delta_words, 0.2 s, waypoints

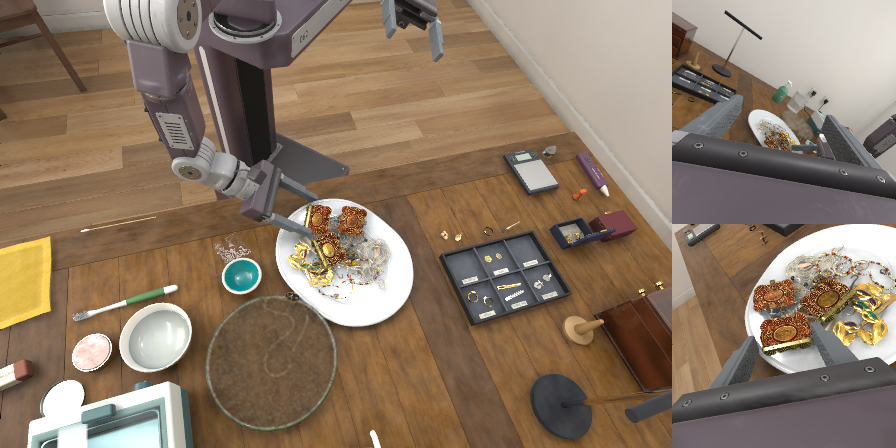R -3 698 425, 79 61 -4, -13 10 -99, 73. L 204 461 709, 0 7 -100, -92 -39 -2, 110. Camera 732, 7 86 50, 100 -9 0

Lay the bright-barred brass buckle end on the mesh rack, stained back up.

R down 1 tipaway 0 L right 0 tipaway 0
